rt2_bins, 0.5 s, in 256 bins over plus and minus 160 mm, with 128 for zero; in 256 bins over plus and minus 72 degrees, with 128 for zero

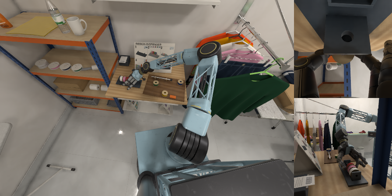R 775 245 49, 23 71 -67, -94 35 5, 53, tips 0 -39 176, 30 107 171, 0 37 178, -30 95 176. Base. Camera 9 191 845, 53 -10 -84, -18 -98 0

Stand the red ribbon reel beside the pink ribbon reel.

0 128 128 127 128 128 128 145 128 121 128 128 133 125 128 136 127 128 135 124 128 128 128
